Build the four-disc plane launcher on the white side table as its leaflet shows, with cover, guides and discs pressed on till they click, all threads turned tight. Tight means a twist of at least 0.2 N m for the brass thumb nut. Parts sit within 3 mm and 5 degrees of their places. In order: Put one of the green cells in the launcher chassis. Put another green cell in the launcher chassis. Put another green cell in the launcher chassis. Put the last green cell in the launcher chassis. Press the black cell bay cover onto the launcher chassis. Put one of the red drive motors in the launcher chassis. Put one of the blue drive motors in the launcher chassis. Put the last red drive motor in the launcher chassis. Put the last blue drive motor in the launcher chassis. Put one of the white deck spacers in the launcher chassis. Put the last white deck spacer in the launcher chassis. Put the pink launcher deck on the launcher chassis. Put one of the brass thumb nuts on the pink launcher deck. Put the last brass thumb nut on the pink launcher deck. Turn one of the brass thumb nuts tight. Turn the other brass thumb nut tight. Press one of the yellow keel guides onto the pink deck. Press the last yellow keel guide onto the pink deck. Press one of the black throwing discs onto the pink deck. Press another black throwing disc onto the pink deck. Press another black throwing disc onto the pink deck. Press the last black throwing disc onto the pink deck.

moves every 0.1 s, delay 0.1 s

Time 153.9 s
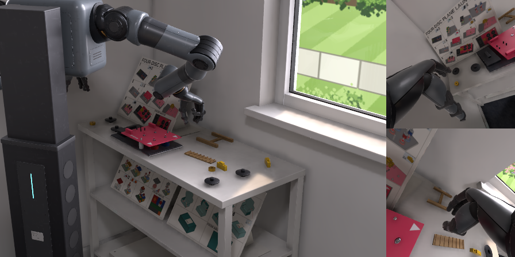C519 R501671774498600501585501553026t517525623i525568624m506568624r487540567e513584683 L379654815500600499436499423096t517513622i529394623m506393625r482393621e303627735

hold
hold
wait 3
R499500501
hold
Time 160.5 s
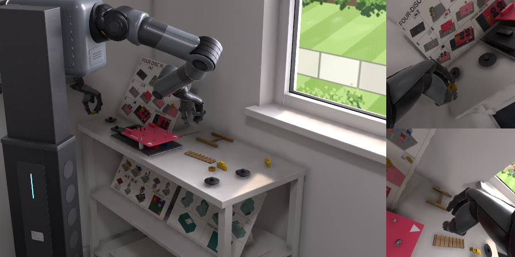C519 R501671774498600500586501551026t517525623i525568624m506568624r487540567e513585684 L392683842497600504422500438018t517469623i525435624m506435624r486458557e315628760

L536492455499508500500
L538498453499509500500
L538499453500509500500
L537500453500509500500
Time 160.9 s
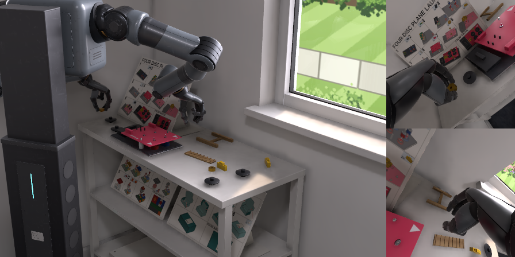C519 R501671774498600500586501551026t517525623i525568624m506568624r487540567e513585684 L406677825498600504415500447018t517469623i525435624m506435624r486458557e317631755

L538500453499509500500
L538500453499509500500
L537500454500509499500
L537500453500509499500
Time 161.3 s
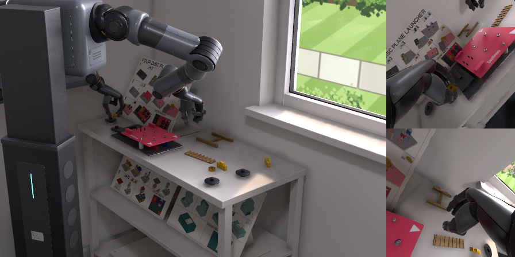C519 R501671774498600500586501551026t517525623i525568624m506568624r487540567e513585684 L422677805498600504409500459018t517469623i525435624m506435624r486458557e323633750

L537500454500509500500
L537500454500509500500
L537500455500509499500e520503503
L535500458500508499500t500491498m500506497e517500516
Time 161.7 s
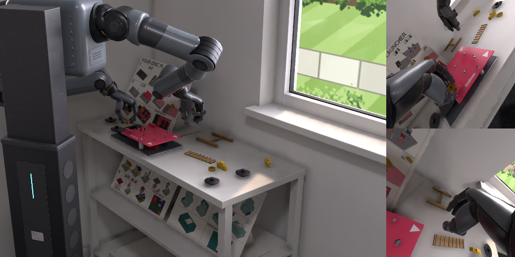C519 R501671774498600500586501551026t517525623i525568624m506568624r487540567e513585684 L436677787499600505405500470018t517469623i525435624m506435624r486458557e332636747

L529502465500507500500e515498518
L519504476499505500500e513499508
L510504486e507500501
L504502494
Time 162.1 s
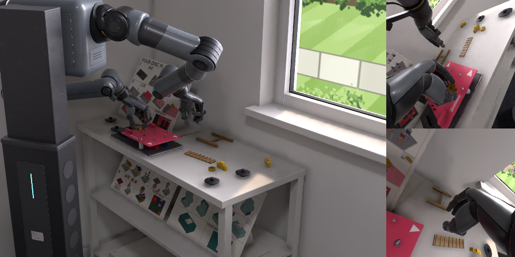C519 R501671774498600500586501551026t517525623i525568624m506568624r487540567e513585684 L450678770499600505402500481019t516470623i525435624m506435624r486458557e339635752

hold
hold
L499506500500500499500
L500512499500500498500
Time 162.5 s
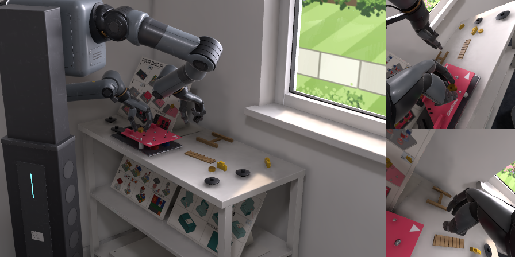C519 R501671774498600501586501551026t517525623i525568624m506568624r487540567e513585684 L451679768500600504402500482019t516470623i525435624m506435624r486458557e340635752

L500513499
L499511499
L499508500t502489497
L500506500
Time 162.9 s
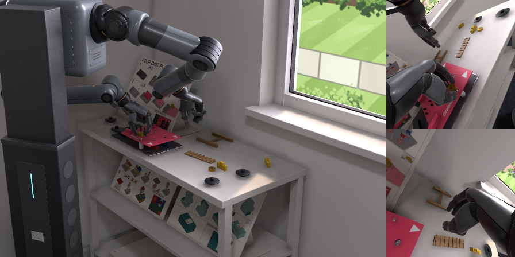C519 R501671774498600501586501551026t517525623i525568624m506568624r487540567e513585684 L451683768501600504402502482019t516470623i525435624m506435624r486458557e339636751

L500505500
L500505500
hold
hold
